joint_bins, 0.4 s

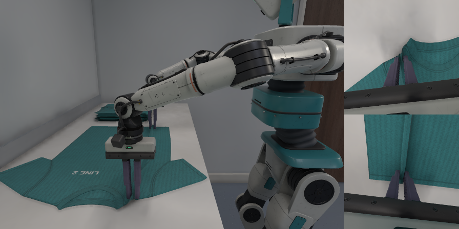R joints 87 28 -116 50 -74 68 -72, 603 -292 15, 1 0 -100, 100 3 1, 12. L joints 87 38 -112 61 99 -68 -65, 572 327 15, 0 0 -100, 100 4 0, 12. Torso joints 378. Base. Camera 432 874 399, 5 -96 -26, -100 -5 1

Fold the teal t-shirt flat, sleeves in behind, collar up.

129 129 128 130 128 128 129 17 129 129 128 128 128 127 128 17 128 128 128 128
